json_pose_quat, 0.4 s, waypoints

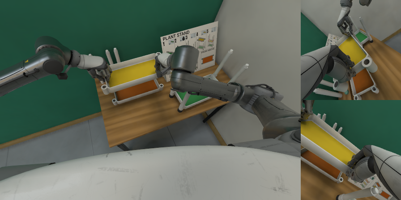R 532 -97 257, 7 2 -100, 95 29 7, 0, tips 17 44 133, 26 57 135, 6 57 135, -11 46 60. L 524 173 258, 2 -8 -100, -29 95 -8, 0, tips 17 -43 133, 26 -56 135, 6 -56 135, -11 -46 60. Base. Head -6 61. Camera 120 -5 752, 47 -5 -88, -10 -100 0
{"right": {"position": [0.532, -0.097, 0.257], "rotation": [0.023, 0.594, 0.803, 0.028], "gripper": 0.000, "thumb": [0.017, 0.044, 0.133], "index": [0.026, 0.057, 0.135], "middle": [0.006, 0.057, 0.135], "ring": [-0.011, 0.046, 0.060]}, "left": {"position": [0.524, 0.173, 0.258], "rotation": [0.005, -0.146, 0.988, -0.041], "gripper": 0.000, "thumb": [0.017, -0.043, 0.133], "index": [0.026, -0.056, 0.135], "middle": [0.006, -0.056, 0.135], "ring": [-0.011, -0.046, 0.060]}, "base": [0.000, 0.000, 0.000], "head": [-0.099, 1.070]}

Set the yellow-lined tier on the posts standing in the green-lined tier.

{"right": {"position": [0.572, -0.155, 0.316], "rotation": [0.024, 0.597, 0.801, 0.032], "thumb": [0.023, 0.084, 0.109], "index": [0.021, 0.036, 0.124], "middle": [0.005, 0.035, 0.121], "ring": [-0.011, 0.045, 0.061]}, "left": {"position": [0.563, 0.116, 0.318], "rotation": [0.005, -0.139, 0.989, -0.041], "thumb": [0.022, -0.084, 0.109], "index": [0.019, -0.035, 0.124], "middle": [0.005, -0.035, 0.122], "ring": [-0.011, -0.045, 0.061]}}
